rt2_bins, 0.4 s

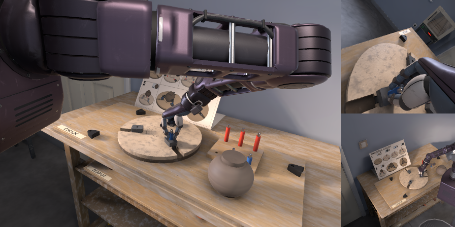R 394 -221 913, 2 0 -100, 18 98 0, 8, tips 13 28 105, 21 46 106, 5 50 105, -9 35 51, -18 34 47. Base. Camera -180 -327 1239, 90 18 -40, 21 -98 5

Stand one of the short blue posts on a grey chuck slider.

0 128 128 128 128 128 128 141 128 116 128 128 143 128 128 141 129 128 127 129 128 128 129 128 128 128
